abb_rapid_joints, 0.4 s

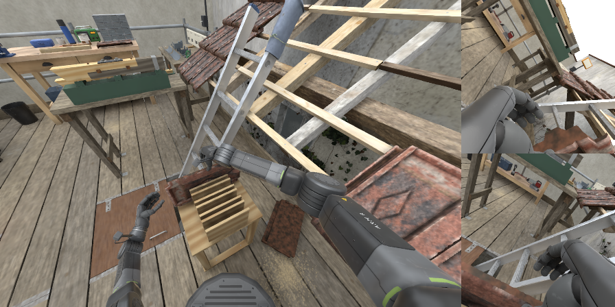R joints 68 5 -79 66 34 -42 48, 607 120 778, 12 23 -97, 88 43 21, 50, tips 15 14 124, 21 79 125, 4 79 125, -13 80 122, -27 82 109. L joints 11 5 36 49 126 -57 -39, 491 349 655, 71 -69 17, -70 -71 5, 47, tips 15 -16 124, 21 -77 126, 4 -78 125, -12 -78 122, -28 -80 109. Torso joints 242. Base. Head 0 40. Camera 120 2 1332, 71 0 -71, 0 -100 0
T_ROB_R: MoveAbsJ [67.7,5.3,-78.7,66.4,34.4,-42.3,48.0], vmax, fine, tool0;
T_ROB_R: g_MoveTo 50.1;
T_ROB_R: Set_thumb [14.9,14.2,124.4];
T_ROB_R: Set_index [21.0,79.5,125.4];
T_ROB_R: Set_middle [4.3,79.1,125.2];
T_ROB_R: Set_ring [-12.5,79.7,121.7];
T_ROB_R: Set_little [-27.4,81.7,109.1];
T_ROB_L: MoveAbsJ [11.2,4.6,36.1,49.0,125.6,-56.9,-38.7], vmax, fine, tool0;
T_ROB_L: g_MoveTo 47.0;
T_ROB_L: Set_thumb [15.2,-15.6,124.5];
T_ROB_L: Set_index [21.2,-77.2,125.6];
T_ROB_L: Set_middle [3.9,-78.0,125.0];
T_ROB_L: Set_ring [-12.1,-78.2,121.7];
T_ROB_L: Set_little [-27.9,-80.4,109.0];
Set_torso [241.7];
Set_base [0.0,0.0,0.0];
Set_head [0.0,40.0];

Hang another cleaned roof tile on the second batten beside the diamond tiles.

T_ROB_R: MoveAbsJ [63.0,2.6,-79.3,58.4,31.3,-35.4,46.8], vmax, fine, tool0;
T_ROB_R: g_MoveTo 49.9;
T_ROB_R: Set_thumb [14.9,14.3,124.4];
T_ROB_R: Set_index [21.1,79.6,125.5];
T_ROB_R: Set_ring [-12.6,80.2,121.8];
T_ROB_R: Set_little [-27.5,81.6,109.1];
T_ROB_L: MoveAbsJ [11.2,4.6,36.1,49.1,125.6,-56.9,-38.7], vmax, fine, tool0;
T_ROB_L: g_MoveTo 47.1;
T_ROB_L: Set_thumb [15.4,-15.4,124.6];
T_ROB_L: Set_index [21.2,-77.4,125.7];
T_ROB_L: Set_middle [3.9,-78.1,125.7];
T_ROB_L: Set_ring [-12.1,-78.0,121.6];
Set_base [0.0,0.1,0.0];
